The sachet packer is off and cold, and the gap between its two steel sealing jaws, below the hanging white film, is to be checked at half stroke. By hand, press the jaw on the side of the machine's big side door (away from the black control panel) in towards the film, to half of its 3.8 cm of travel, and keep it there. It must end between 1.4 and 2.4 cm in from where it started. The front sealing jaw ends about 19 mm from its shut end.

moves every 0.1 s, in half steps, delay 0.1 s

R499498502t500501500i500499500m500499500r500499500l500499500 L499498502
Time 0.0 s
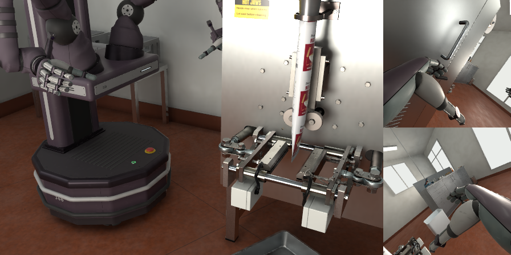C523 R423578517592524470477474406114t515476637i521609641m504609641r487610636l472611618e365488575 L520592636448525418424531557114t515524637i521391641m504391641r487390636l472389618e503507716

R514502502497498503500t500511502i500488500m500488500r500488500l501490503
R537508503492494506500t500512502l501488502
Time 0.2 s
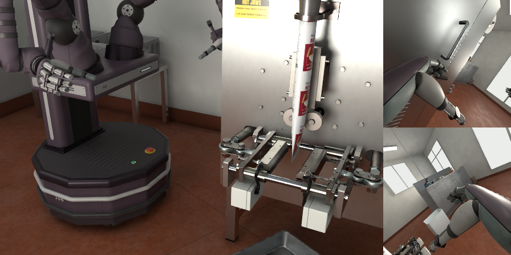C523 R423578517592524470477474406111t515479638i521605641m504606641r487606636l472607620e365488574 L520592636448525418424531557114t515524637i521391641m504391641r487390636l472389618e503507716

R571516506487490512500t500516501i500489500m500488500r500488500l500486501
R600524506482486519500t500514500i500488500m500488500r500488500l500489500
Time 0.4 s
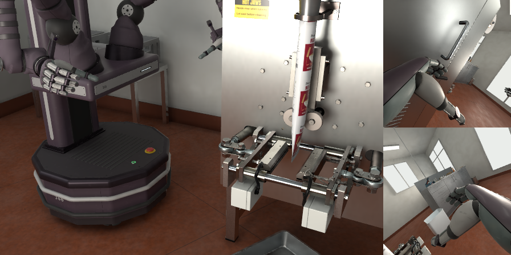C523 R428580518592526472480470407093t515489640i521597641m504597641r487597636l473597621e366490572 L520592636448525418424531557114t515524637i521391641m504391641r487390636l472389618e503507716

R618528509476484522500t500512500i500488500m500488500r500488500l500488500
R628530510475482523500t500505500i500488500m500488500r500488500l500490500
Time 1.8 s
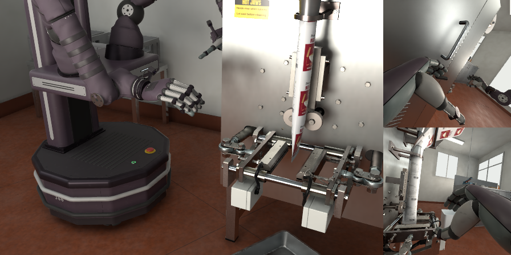C523 R506607523579559483539432438059t515505640i521579641m504579641r488580636l473583621e400517544 L520592636448525418424531557114t515524637i521391641m504391641r487390636l472389618e503507716

R611558502478482523500e624526521
R601554502478484520500e622524530
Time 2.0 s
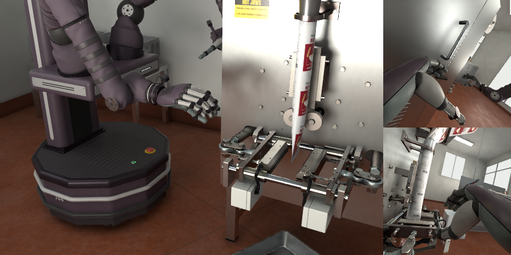C523 R513611523576563484545431443059t515505640i521579641m504579641r488580636l473583621e410520545 L520592636448525418424531557114t515524637i521391641m504391641r487390636l472389618e502507716

R581548498480488517500e597524528
R562540498484490515500e576522525
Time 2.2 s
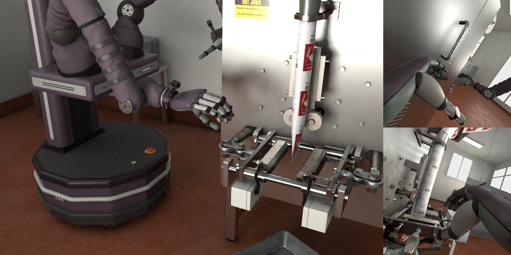C523 R523617523573566483552430451059t515505640i521579641m504579641r488580636l473583621e419522548 L520592636448525418424531557114t515524637i521391641m504391641r487390636l472389618e502507716

R539526497e553516518
hold
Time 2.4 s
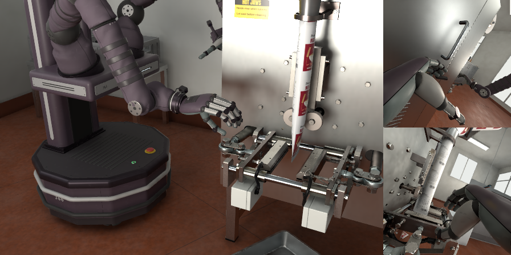C523 R526619523571568483555430454059t515505640i521579641m504579641r488580636l473583621e424524550 L520592636448525418424531557114t515524637i521391641m504391641r487390636l472389618e502507716

R506502500499500502500
hold
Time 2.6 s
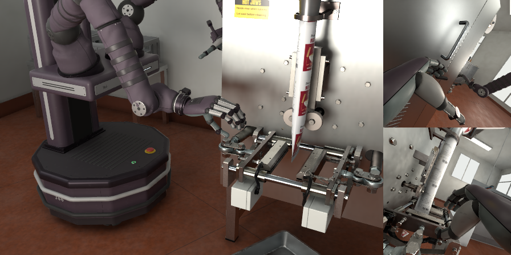C523 R526619523571568482555431454059t515505640i521579641m504579641r488580636l473583621e425524550 L520592636448525418424531557114t515524637i521391641m504391641r487390636l472389618e502507716

hold
hold
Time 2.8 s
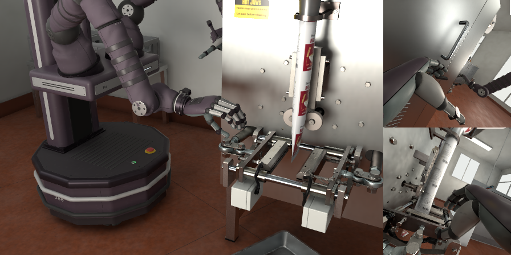C523 R526619523571568482555431454059t515505640i521579641m504579641r488580636l473583621e426524550 L520592636448525418424531557114t515524637i521391641m504391641r487390636l472389618e502507716

hold
hold
R497496500
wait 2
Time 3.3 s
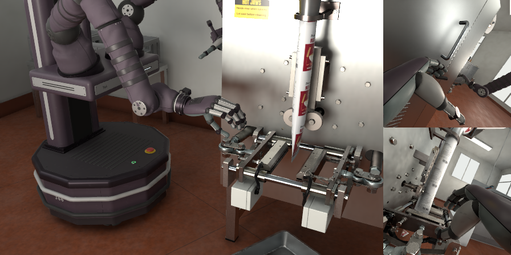C523 R526619523571568482555431454059t515505640i521579641m504579641r488580636l473583621e425523550 L520592636448525418424531557114t515524637i521391641m504391641r487390636l472389618e502507716

hold
R507512498500500497500
R518524494498500496500
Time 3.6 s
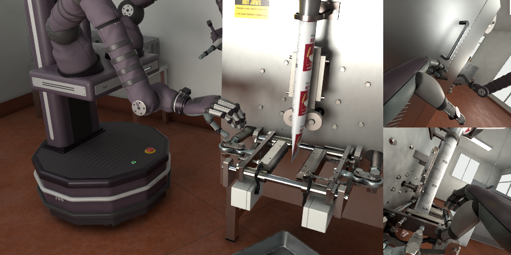C523 R526619523571568482555430454059t515505640i521579641m504579641r488580636l473583621e426524550 L520592636448525418424531557114t515524637i521391641m504391641r487390636l472389618e502507716

R533540489496500492500
R542544481496500489500
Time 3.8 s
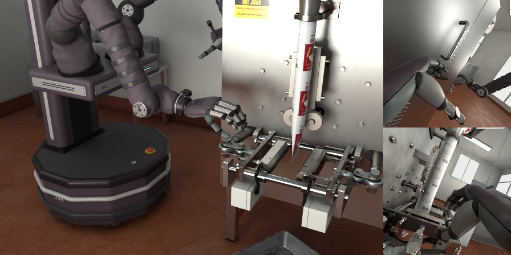C523 R528622522572567482554430454059t515505640i521579641m504579641r488580636l473583621e428528549 L520592636448525418424531557114t515524637i521391641m504391641r487390636l472389618e502507716

R548544478496500489500
R548540475498500490500
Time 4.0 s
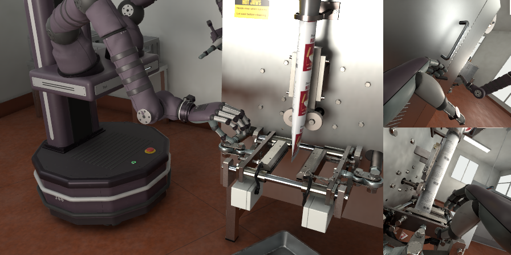C523 R532626520574565481552428455059t515505640i521579641m504579641r488580636l473583621e431535548 L520592636448525418424531557114t515524637i521391641m504391641r487390636l472389618e502507716

R545530475498500490500
R542522475498500493500
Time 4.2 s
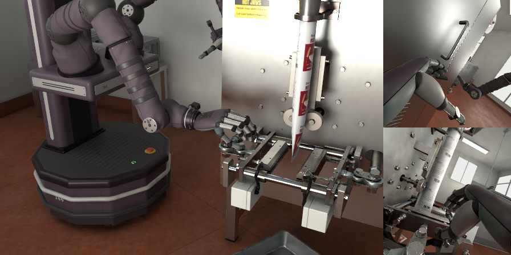C523 R536629518576563481550426456060t515505640i521579641m504579641r488580636l473583621e434540548 L520592636448525418424531557114t515524637i521391641m504391641r487390636l472389618e502507716

R538510477
R537502479
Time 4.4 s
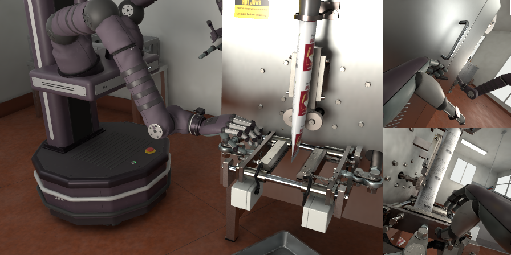C523 R540631516577561481549425456060t515505640i521579641m504579641r488580636l473583621e436544548 L520592636448525418424531557114t515524637i521391641m504391641r487390636l472389618e502507716

R534498482
R532496480
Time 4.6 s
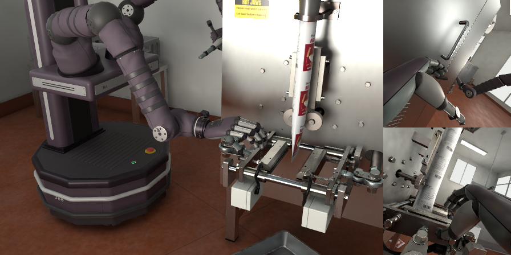C523 R543631514577561481549425456061t516504640i521579641m504579641r488580636l473583621e436545549 L520592636448525418424531557114t515524637i521391641m504391641r487390636l472389618e502507716

R541494477t499502500
R546496474t498505500
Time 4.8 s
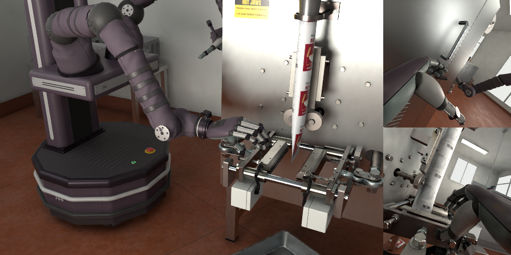C523 R544631513576562482550426456065t517499640i521579641m504579641r488580636l473583621e437545549 L520592636448525418424531557114t515524637i521391641m504391641r487390636l472389618e502507716

R552498473t496508500
R557498473t494513499
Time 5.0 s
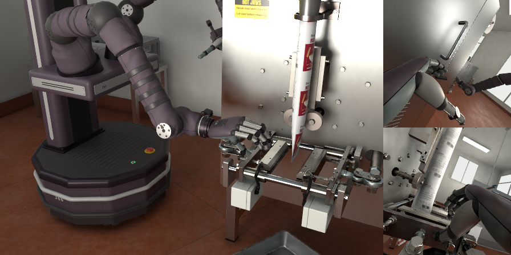C523 R545631512575564483552428455072t519492640i521579641m504579641r488580636l473583621e437545549 L520592636448525418424531557114t515524637i521391641m504391641r487390636l472389618e502507716

R558496475t493520499
R555496476492504485500t492526499
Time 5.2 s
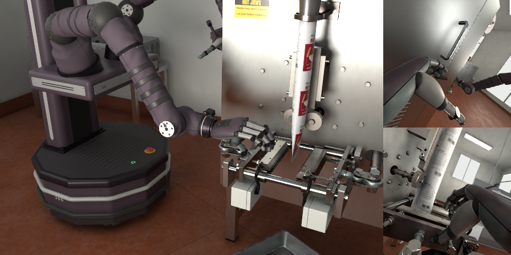C523 R547631511573567485555430455077t520487639i521579641m504579641r488580636l473583621e438545550 L520592636448525418424531557114t515524637i521391641m504391641r487390636l472389618e503507716

R548496481t492530498
Rt491530498
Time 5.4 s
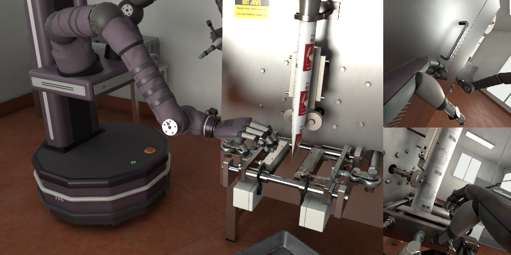C523 R548631511573567485555430454076t519488639i521579641m504579641r488580636l473583621e439546550 L520592636448525418424531557114t515524637i521391641m504391641r487390636l472389618e503508716

Rt491529497
R533492483t491528497 L498500499
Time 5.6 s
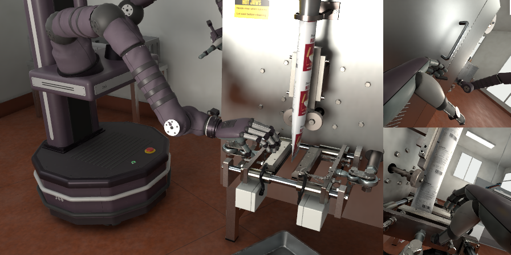C523 R549632511573567485555430454074t517491639i521579641m504579641r488580636l473583621e439546550 L520592636448525418424531557114t515524637i521391641m504391641r487390636l472389618e503507716

Rt491527497
Rt491526497
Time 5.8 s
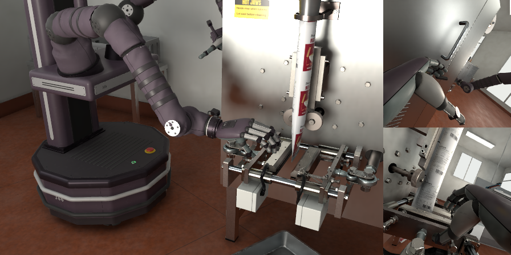C523 R549632511573567485555430454071t517493639i521579641m504579641r488580636l473583621e439547550 L520592636448525418424531557114t515524637i521391641m504391641r487390636l472389618e503507716

Rt490526497
hold
